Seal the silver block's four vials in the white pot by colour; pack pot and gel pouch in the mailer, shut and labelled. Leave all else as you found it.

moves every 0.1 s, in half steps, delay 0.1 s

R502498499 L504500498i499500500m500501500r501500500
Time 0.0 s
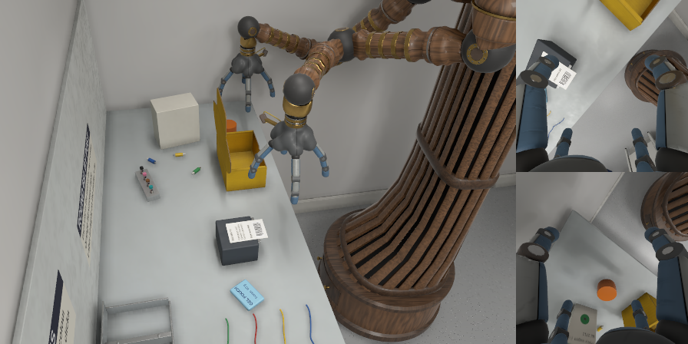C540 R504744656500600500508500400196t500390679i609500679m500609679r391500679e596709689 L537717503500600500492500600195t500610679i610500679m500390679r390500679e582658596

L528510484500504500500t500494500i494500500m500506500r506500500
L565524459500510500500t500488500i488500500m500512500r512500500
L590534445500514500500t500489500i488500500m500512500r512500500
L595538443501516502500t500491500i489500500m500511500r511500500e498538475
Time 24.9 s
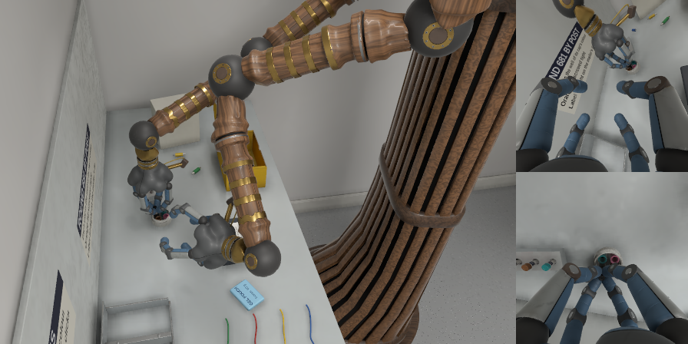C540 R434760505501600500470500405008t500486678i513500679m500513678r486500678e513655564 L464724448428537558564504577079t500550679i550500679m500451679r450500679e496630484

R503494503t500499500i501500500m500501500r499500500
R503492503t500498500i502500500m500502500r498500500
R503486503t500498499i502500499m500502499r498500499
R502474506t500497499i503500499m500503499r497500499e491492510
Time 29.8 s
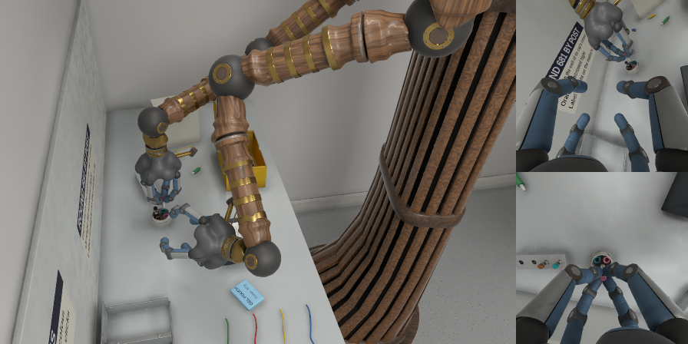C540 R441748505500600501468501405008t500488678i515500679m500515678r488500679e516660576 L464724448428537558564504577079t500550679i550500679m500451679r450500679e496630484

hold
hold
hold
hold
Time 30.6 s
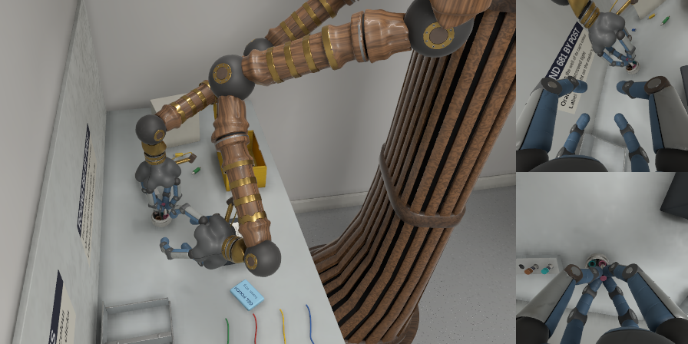C540 R441753503504600500469501405008t500488678i515500679m500516678r488500679e515659571 L464724448427537558564504577079t500550679i550500679m500451679r450500679e496630484

R503510503
hold
hold
hold
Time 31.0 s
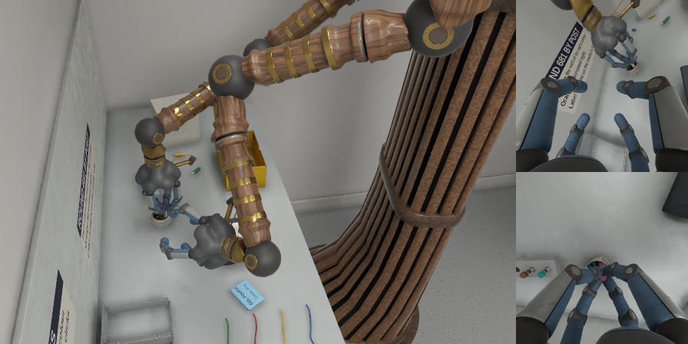C540 R442756503505600500469501405008t500488678i515500679m500516678r488500679e515658569 L464724448428537558564504577079t500550679i550500679m500451679r450500679e496630484

R503514501
R503526501
R503516501
R503502503
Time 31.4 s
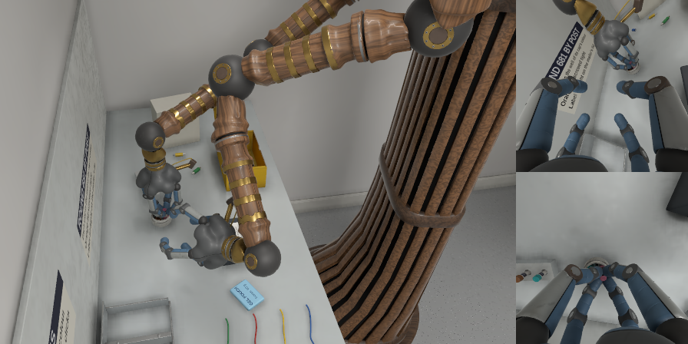C540 R442759503505600500469501405008t500488678i515500679m500516678r488500679e515658567 L464724448428537558564504577079t500550679i550500679m500451679r450500679e496630484

hold
hold
hold
hold
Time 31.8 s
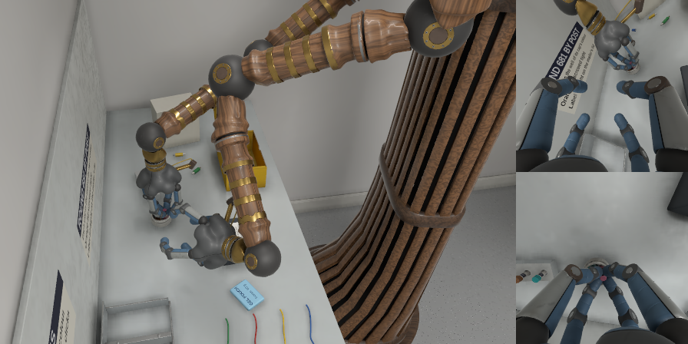C540 R442759503505600500469501405008t500488678i515500679m500516678r488500679e515658568 L464724448428537558564504577079t500550679i550500679m500451679r450500679e496630484

R503496501t500504498i494499496m500495497r506500496
Rt500499500i499500500m500499500r501500500
R503494503i501500500m500501500r499500500
R503494503t500498500i502500500m500502500r498500500
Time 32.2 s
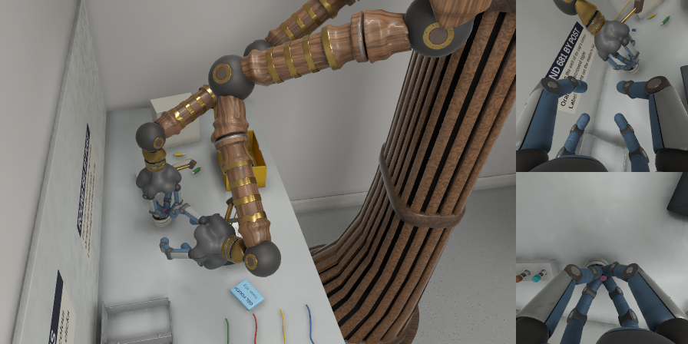C540 R442759503505600500469501405010t500487679i516500679m500516679r487500679e515658568 L464724448428537558564504577079t500550679i550500679m500451679r450500679e496630484

R503492503t500498499i502500499m500502499r498500499
R502482504t500497500i503500500m500503500r497500500
R498454510t500491500i508500500m500508500r491500500
R492434523t500486500i513500500m500514500r486500500
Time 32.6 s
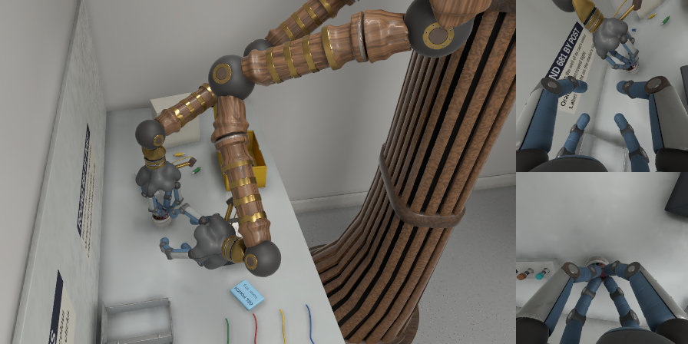C540 R442756503505600500469501405015t500484679i518500679m500519678r484500679e515658569 L464724448428537558564504577079t500550679i550500679m500451679r450500679e496630484

R475450554499500503500t500488500i510500500m500511500r487500500
R459480582i507500500m500506500
R450498602499500503500m500501501
R445502606500500504500t500499500e482482540
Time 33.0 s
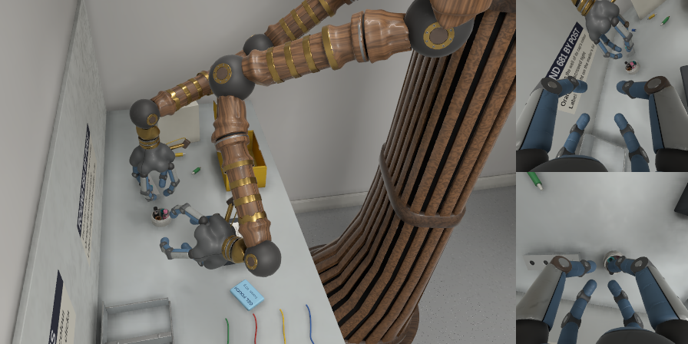C540 R434748516503600499469500405039t500471679i529500679m500530678r471500678e514659578 L464724448428537558564504577079t500550679i550500679m500451679r450500679e496630484

R445506606e480476535
R448502598502500504500
R471500560
R493498520
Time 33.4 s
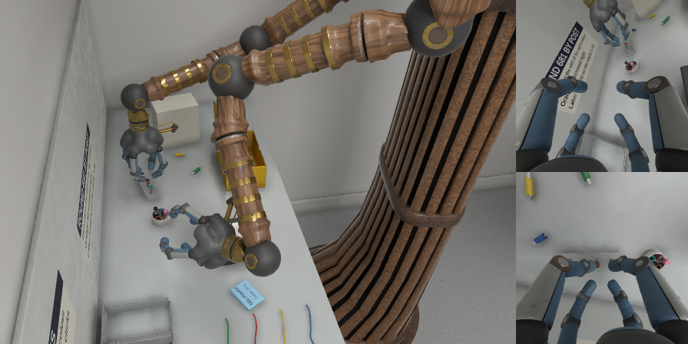C540 R422749538501600499469499405040t500470679i530500679m500530679r470500679e512656587 L464724449428537558564504577079t500550679i550500679m500451679r450500679e496630484

R503498501
hold
hold
hold
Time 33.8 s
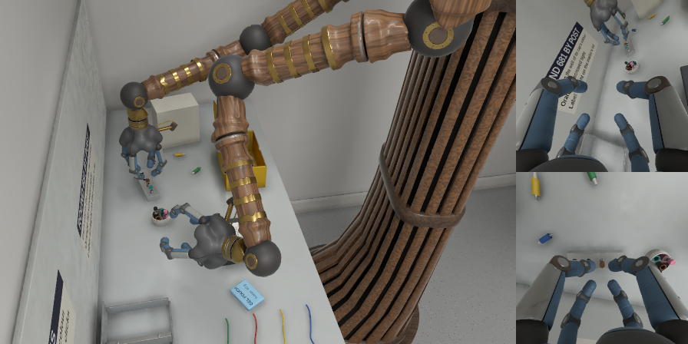C540 R422749538500600499469500405040t500470679i530500679m500530679r470500679e511655588 L464724448428537558564504577079t500550679i550500679m500451679r450500679e496630484

R504522498t500504500i495500500m500495500r504500500
R504544498
R504548498t500504500i495500500m500494500r504500500
R503538501t500504500i495500500m500494500r505500500
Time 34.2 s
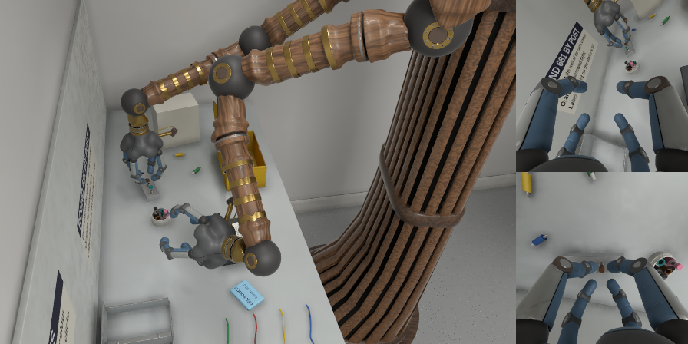C540 R422756538501600499469500405032t500474679i526500679m500526679r473500679e511655585 L464724449428537558564504577079t500550679i550500679m500451679r450500679e496630484

R504522500t500504500i495500500m500494500r505500500
Rt500504500i495500500m500494500r505500500
Rt500504500i495500500m500494499r505500500
Rt500504500i495500500m500494499r505500500
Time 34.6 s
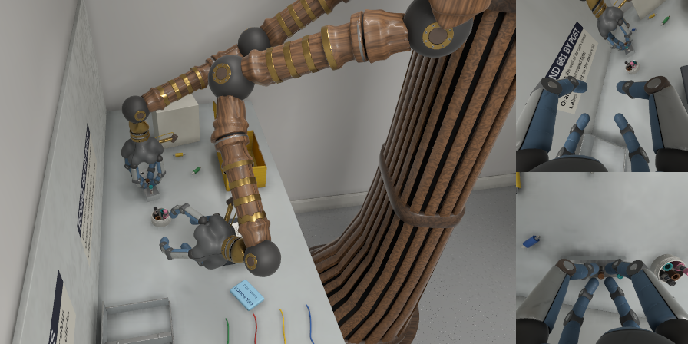C540 R422760538501600500469500405021t500478679i521500679m500519679r478500679e511655581 L464724448428537558564504577079t500550679i550500679m500451679r450500679e496630484

Rt500504500i494500500m500494500r505500500
Rt500505500i494500500m500495500r505500500
Rt500505500i494500500m500495500r505500500
Rt500505500i494500499m500494499r506500499
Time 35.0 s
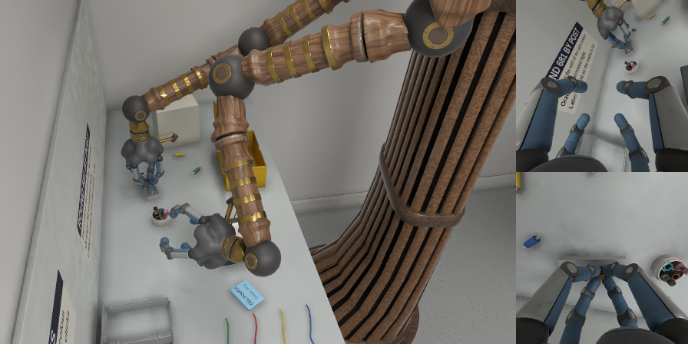C540 R422760538500600499469500405012t500483679i516500679m500514679r483500679e511655581 L464724449428537558564504577079t500550679i550500679m500451679r450500679e496630484

Rt500499500i499500499m500499499r506500500
R503498503t500503498i494500497m500494497r504500498
Rt500506496i490500494m500490494r508500495
Rt500509495i487500493m500488493r510500493
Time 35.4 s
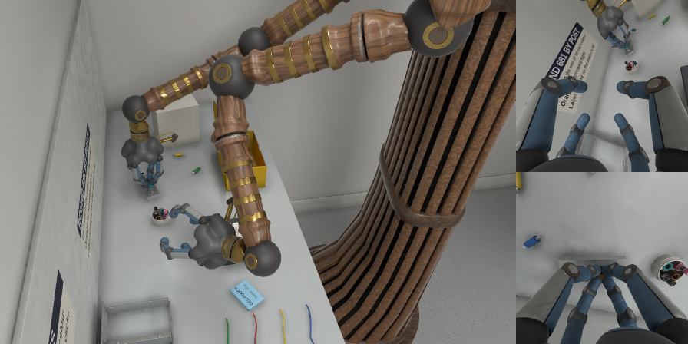C540 R422760538500600500469500405009t500484679i514500680m500513680r486500680e511655581 L464724449428537558564504577079t500550679i550500679m500451679r450500679e496630484

R504494500t500507497i490500495m500491495r508500495
R504470500i490500495
R504446500
R511434485t500507496m501490495r509500495
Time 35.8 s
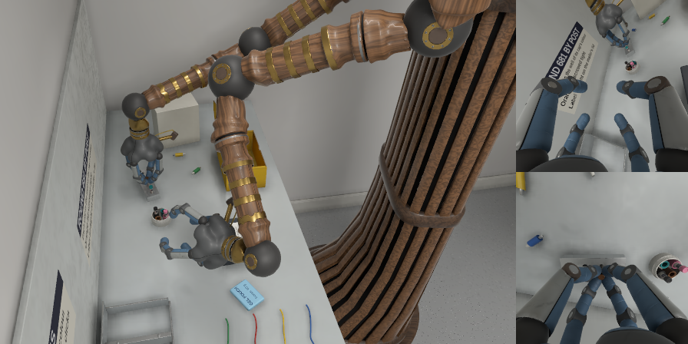C540 R422756538500600500469500405008t500485679i513500679m500512679r486500679e511655583 L464724448428537558564504577079t500550679i550500679m500451679r450500679e496630484

R519434464i488500493m501489494r510500494
R526440439t500508495i487500493m501488493r511500494e493492490
R533450419500500500500t500508495m500487492r511500493e492490475
R539472408
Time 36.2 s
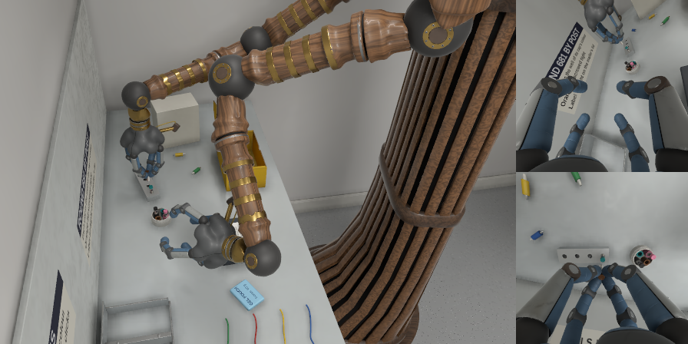C540 R426743528500600499469499405007t500485679i513500679m500512679r486500679e512656587 L464724449428537558564504577079t500550679i550500679m500451679r450500679e496630484

R540494405m501488493
R540518405t500507496i489500493m501490494r509500495
R535534414t500506498i490500495m501492496r507500497
R528546438500500500500t500506497i490500494m501491495r508500496
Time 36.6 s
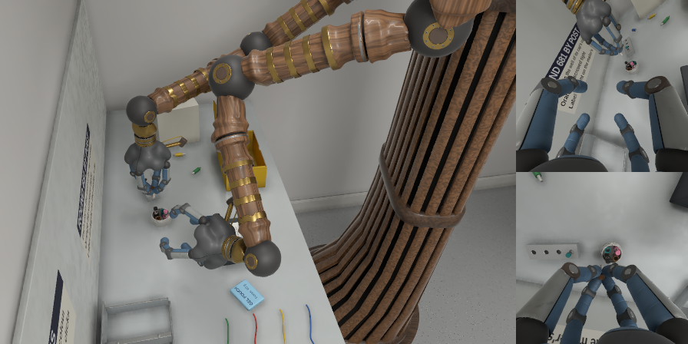C540 R434744507500600500469500405007t500485678i513500679m500512679r486500678e512656576 L464724448428537558564504577079t500550679i550500679m500451679r450500679e496630484

R518546464t500507496i489500494m501489494r509500495
R509528485t500508495i487499493m501488493r511500494
Rt500509495
hold
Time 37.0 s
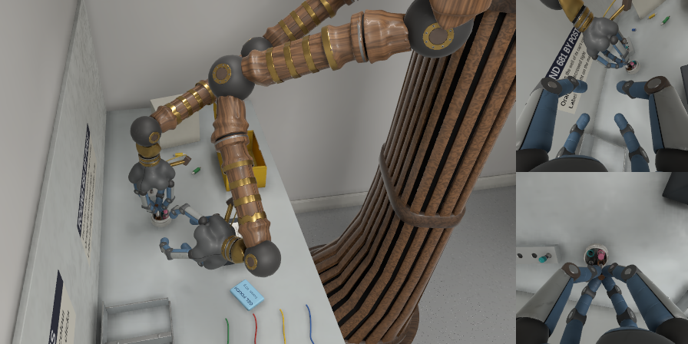C540 R437752499500600500469500405008t500485679i513500679m500512679r486500678e513656566 L464724448428537558564504577079t500550679i550500679m500451679r450500679e496630484

Ri487500493
R503500503t500508496
R501506502500500496500
R499510503501502491500
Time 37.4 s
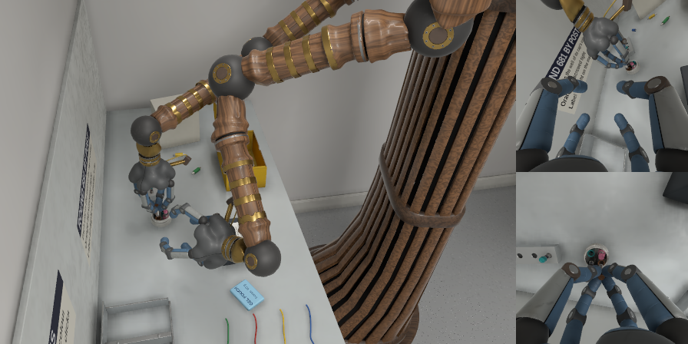C540 R437752499500600500469500405007t500485679i513500679m500512679r486500678e513656567 L464724448428537558564504577079t500550679i550500679m500451679r450500679e496630484

R499514503501502493500
R503518503
hold
R503500503
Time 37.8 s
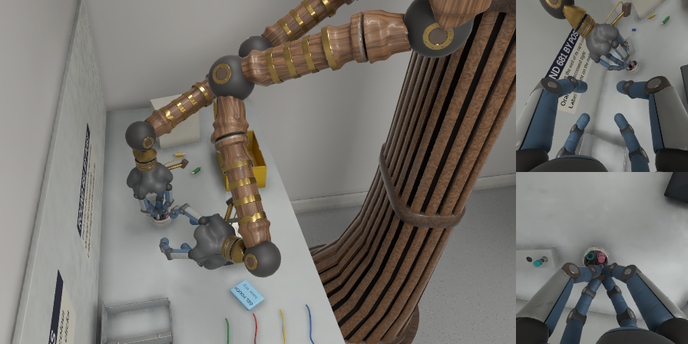C540 R436756499505600501468502405007t500485679i513500679m500512679r486500678e512652560 L464724448428537558564504577079t500550679i550500679m500451679r450500679e496630484

hold
R503496503
hold
R503500503
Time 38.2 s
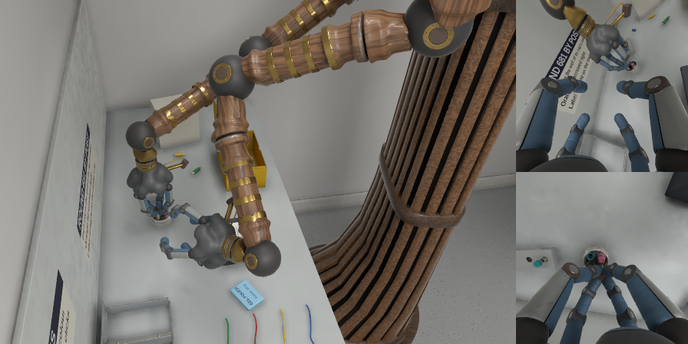C540 R436756499505600501468502405007t500485679i513500679m500512679r486500678e512652560 L464724449428537558564504577079t500550679i550500679m500451679r450500679e496630484

R503514503
R503524503
R505518502
hold
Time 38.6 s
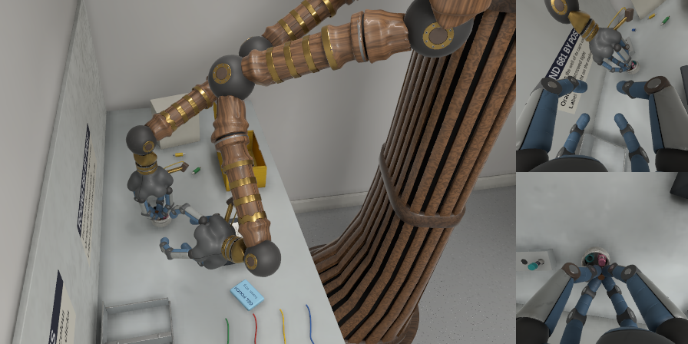C540 R436760499505600501468502405007t500485679i513500679m500512679r486500678e512651557 L464724448428537558564504577079t500550679i550500679m500451679r450500679e496630484

hold
hold
hold
hold
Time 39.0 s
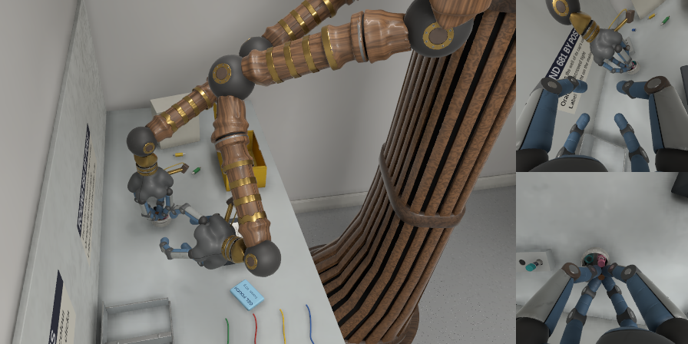C540 R436760499505600501468502405007t500485679i513500679m500512679r486500678e512651556 L464724448428537558564504577079t500550679i550500679m500451679r450500679e496630484

hold
R504496505
hold
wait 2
Rt500505497i493500496m500494497r506500497
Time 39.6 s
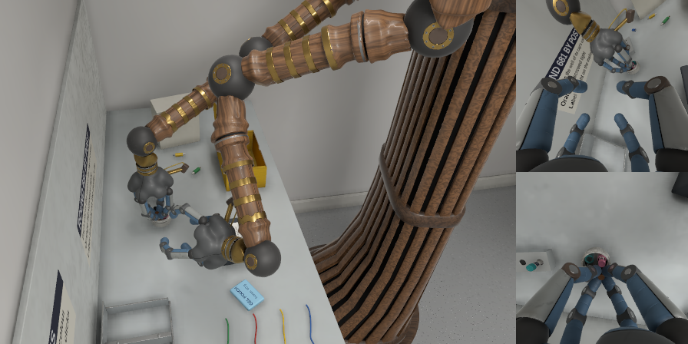C540 R436760499505600501468502405007t500485679i513500679m500512679r486500678e512651556 L464724448428537558564504577079t500550679i550500679m500451679r450500679e496630484

R505494502t500501500i499500500m500499500r501500500
Rt500499500i501500500m500501500r499500500
R504494505t500498500i502500500m500501500r498500500
Rt500498499i502500499m500502499r498500499
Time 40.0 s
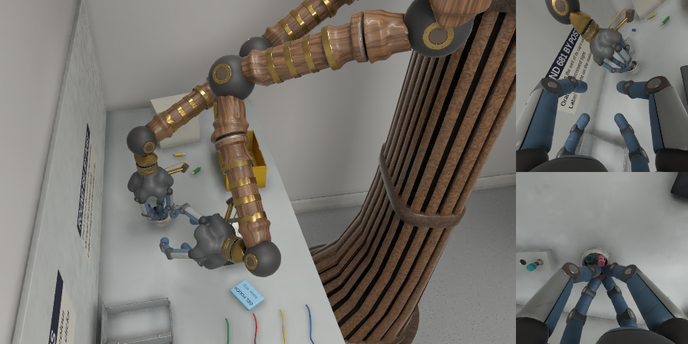C540 R436760499505600501468502405010t500484679i514500680m500513680r485500679e512651557 L464724448428537558564504577079t500550679i550500679m500451679r450500679e496630484

R503490503t500497499i503500499m500503499r497500499
R503464503t500492500i509500500m500511500r492500500
R502438510t500487500i514500500m500515500r486500500
R495442535498498501500t500490500r489500501e490504554
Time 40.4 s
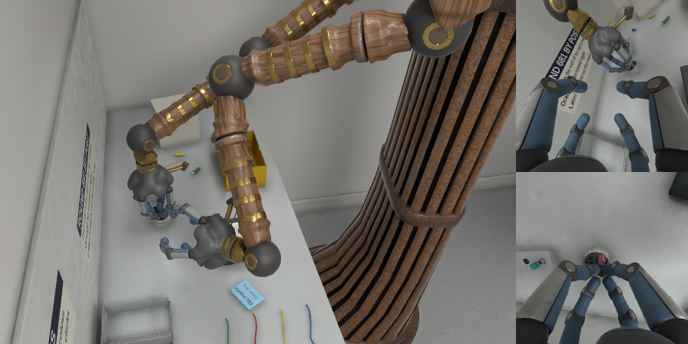C540 R436757499504600501468502405017t500480678i518500679m500517678r482500678e512652560 L464724448428537558564504577079t500550679i550500679m500451679r450500679e496630484

R485464563499498503500t500495500e492504558
R476486588e497504560
R471498601499500503500
R468502605500500504500r499500500
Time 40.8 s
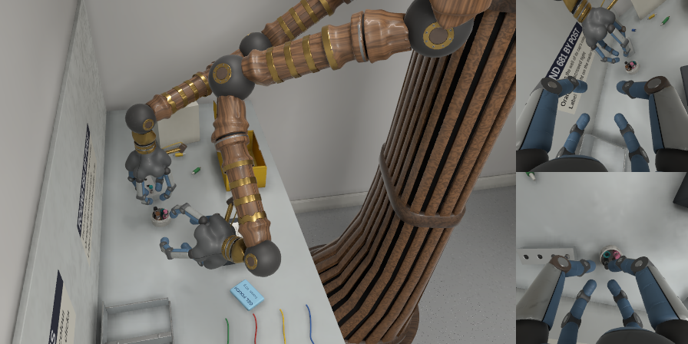C540 R433748511503600500469501405039t500470679i529500679m500529679r471500679e512655575 L464724449428537558564504577079t500550679i550500679m500451679r450500679e496630484

R472502599500498504500
R486500560
R498500520
hold
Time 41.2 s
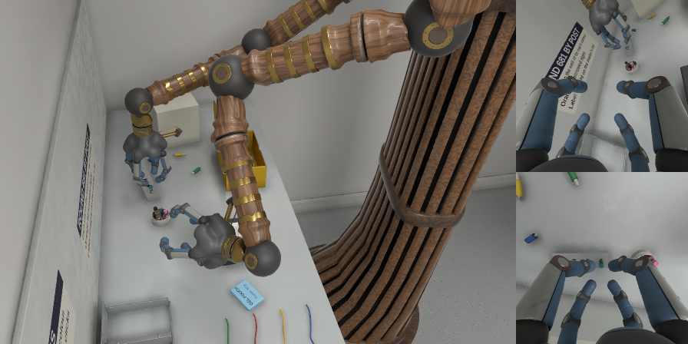C540 R426749530500600499470499405040t500470679i530500679m500529679r470500679e513658586 L464724449428537558564504577079t500550679i550500679m500451679r450500679e496630484

hold
hold
hold
hold
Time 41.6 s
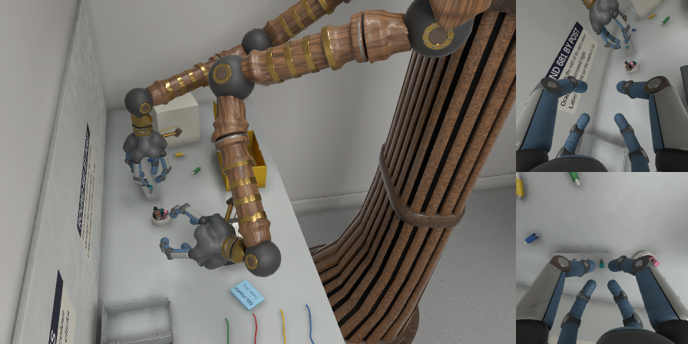C540 R426749530500600500470500405040t500470679i530500679m500529679r470500679e513658586 L464724448428537558564504577079t500550679i550500679m500451679r450500679e496630484

R501498502
hold
hold
hold
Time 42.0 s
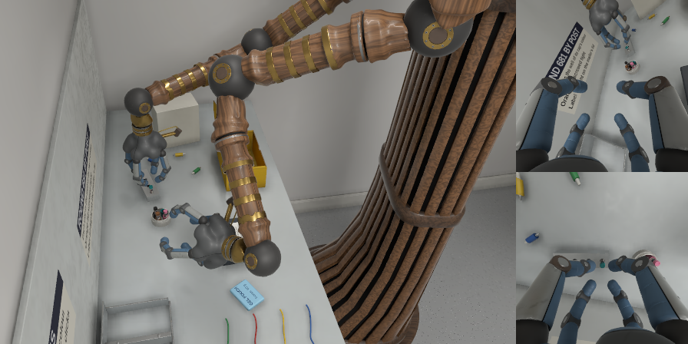C540 R426749530500600500470500405040t500470679i530500679m500529679r470500679e513657586 L464724449428537558564504577079t500550679i550500679m500451679r450500679e496630484

R502522499t500505500i495500500m500495500r505500500
R504546498
R504550498t500505500i495500500r505500500
R503540501t500505500i494500500m500495500r505500500
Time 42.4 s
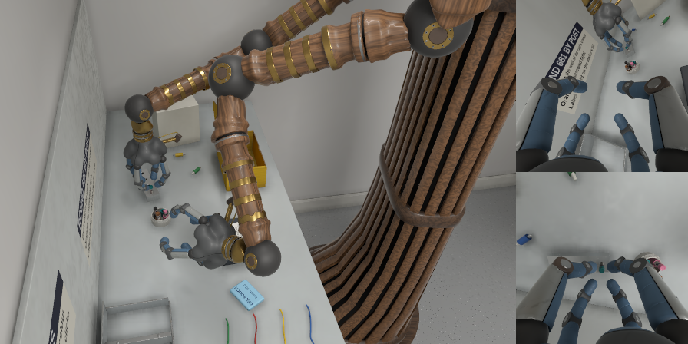C540 R426756530500600500470500405032t500474679i526500679m500526679r474500679e513657583 L464724449428537558564504577079t500550679i550500679m500451679r450500679e496630484

R503520501t500505500i494500500m500495500r505500500
R505504502t500505500i494500500m500495500r505500500
Rt500505500i494500500m500495500r506500500
Rt500505500i494500500m500495500r506500500
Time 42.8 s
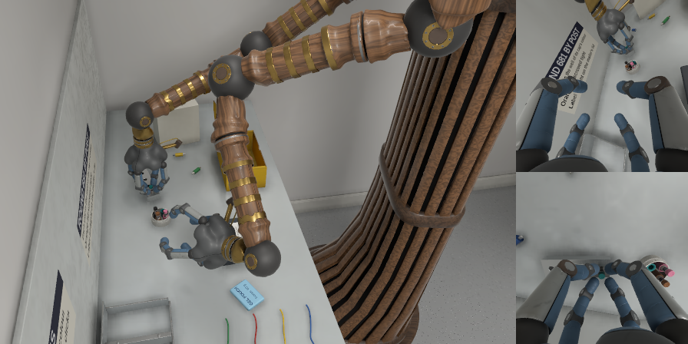C540 R426760530500600500470500405021t500480679i520500679m500521679r479500679e513657580 L464724448428537558564504577079t500550679i550500679m500451679r450500679e496630484

Rt500505500i494500500m500495500r506500500
Rt500505500i493500499m500494500r506500499
Rt500505500i493500499m500494500r506500499
Rt500501500i498500499m500497500r501500499
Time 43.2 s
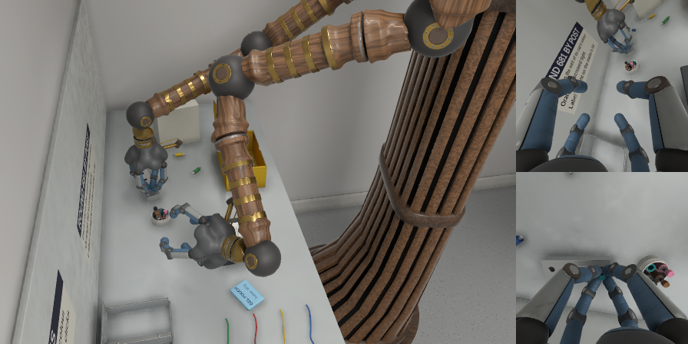C540 R426760530500600500470500405011t500485679i515500680m500516679r485500680e513657580 L464724449428537558564504577079t500550679i550500679m500451679r450500679e496630484

Rt500503497i494500496m500495496r506500496
Rt500506495i489500493m500490493r511500493
Rt500509495i486500492m500488492r514500493
Rt500508496
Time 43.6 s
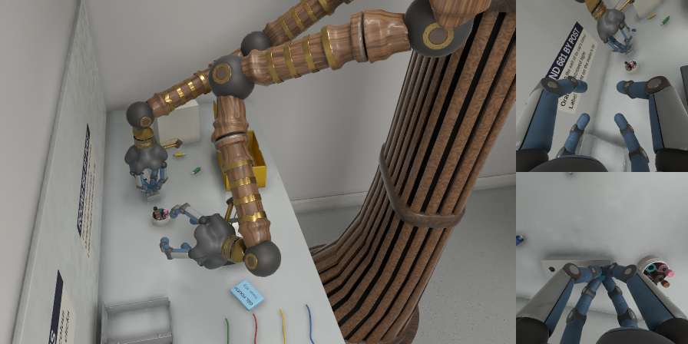C540 R426760530500600500470500405008t500486678i513500679m500514679r486500679e513657580 L464724448428537558564504577079t500550679i550500679m500451679r450500679e496630484

R503492501m500489494r512500494
R503470501r512500493
R506446498
R520446474500502500500
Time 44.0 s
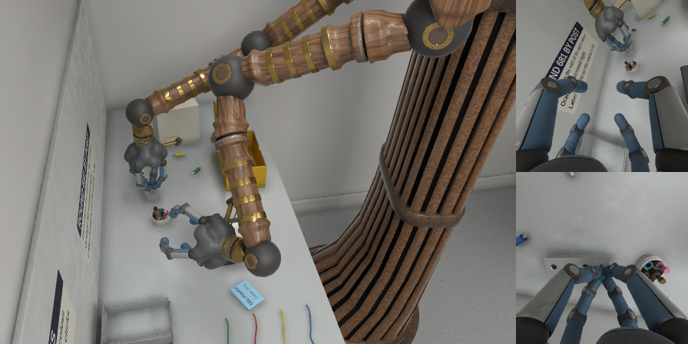C540 R426758530500600500470500405008t500487678i513500679m500514678r486500679e513657581 L464724448428537558564504577079t500550679i550500679m500451679r450500679e496630484

R537460448e501500493
R550476423500504500500e503502477
R554488412500504500500
R548506428
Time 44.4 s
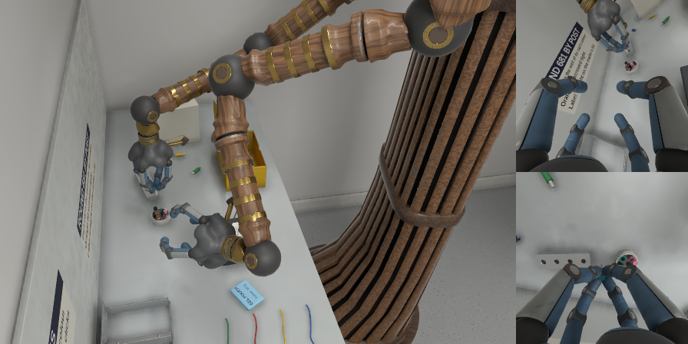C540 R432749519499600500468500405008t500487678i513500679m500514678r486500679e515659582 L464724449428537558564504577079t500550679i550500679m500451679r450500679e496630484

R531520454500502500500
R516516480
R506504498
hold
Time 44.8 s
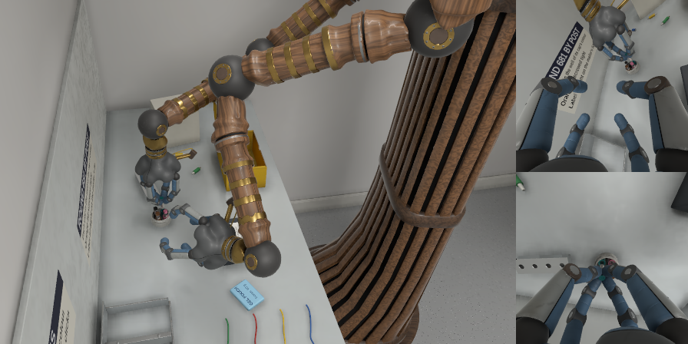C540 R439752508499600501467500406008t500487678i513500679m500514678r486500679e517661576 L464724448428537558564504577079t500550679i550500679m500451679r450500679e496630484

hold
R505504502
R505510502
R505516502
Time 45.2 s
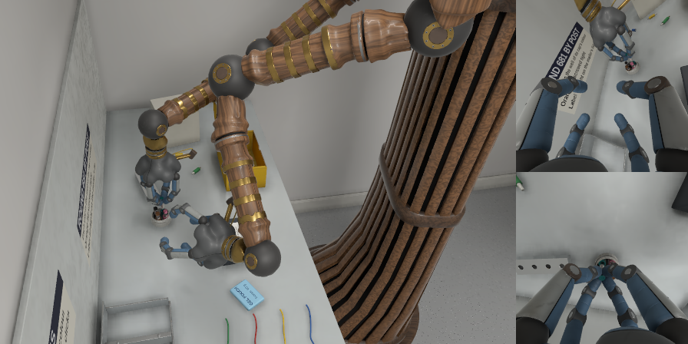C540 R439752508499600500467500406008t500487678i513500679m500514678r486500679e517661576 L464724449428537558564504577079t500550679i550500679m500451679r450500679e496630484

R503518501
R503512503
hold
hold
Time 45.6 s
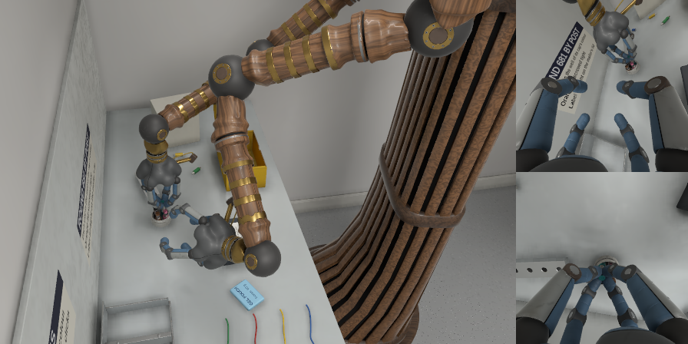C540 R440756508500600500467500406008t500487678i513500679m500514678r486500679e517661575 L464724448428537558564504577079t500550679i550500679m500451679r450500679e496630484

hold
R503512501
R503524501
R503518501
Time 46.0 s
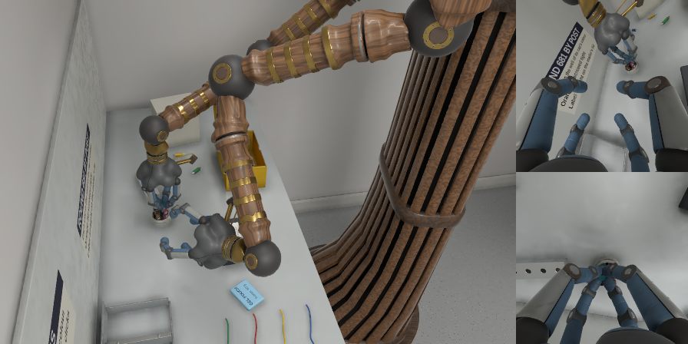C540 R440757508499600500467500406008t500487678i513500679m500514678r486500679e517661575 L464724448428537558564504577079t500550679i550500679m500451679r450500679e496630484

hold
hold
hold
hold
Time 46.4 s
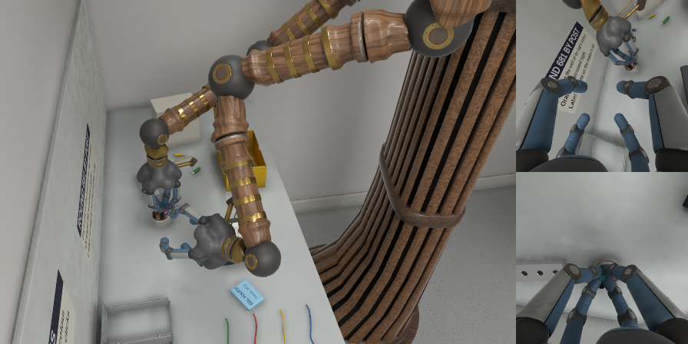C540 R440759508499600500467500406008t500487678i513500679m500514678r486500679e517661573 L464724448428537558564504577079t500550679i550500679m500451679r450500679e496630484

Ri487499493m501490495
hold
Rt500504498i493499497m500495498r506500497
R503496503t500499500i500501500m499500500r500499500
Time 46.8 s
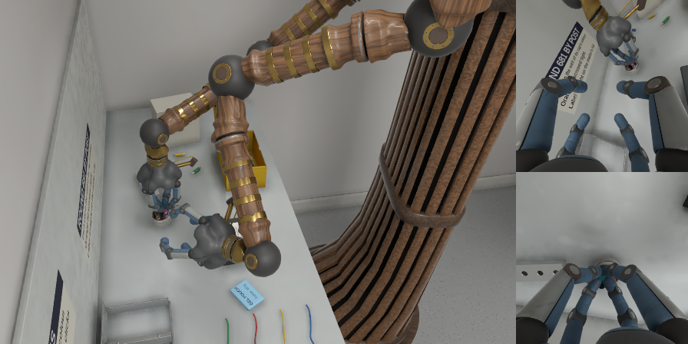C540 R440760508499600500467500406008t500487678i513500679m500514679r486500679e517661573 L464724448428537558564504577079t500550679i550500679m500451679r450500679e496630484

R503494503i501500500m499501500r499500500
Rt500498500i501500500m500501500r498500500
R503490501t500498499i502500499m500502499r498500499
R503478501t500497499i503500499m500503499r497500499
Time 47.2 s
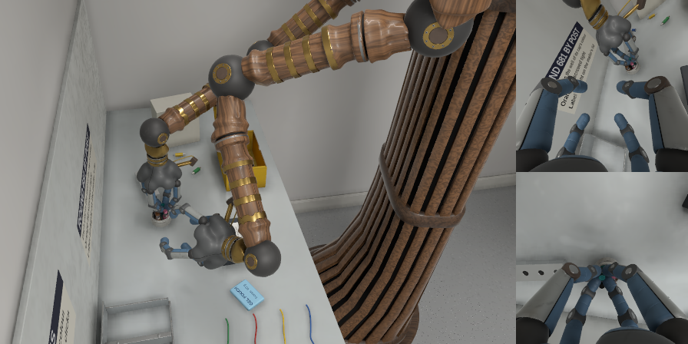C540 R440759508499600500467500406011t500485679i515500680m500515679r484499679e517662574 L464724448428537558564504577079t500550679i550500679m500451679r450500679e496630484

R502456510500498500500t500492500i509500499m500509500r492500500
R502432525500494500500t500487501i514500500m500514501r487500501
R501424554499486498500t500483501i518500501m500517501r483500501e495498561
R501436591499476498500t500482500i519500500m500519500r482500500e503502579
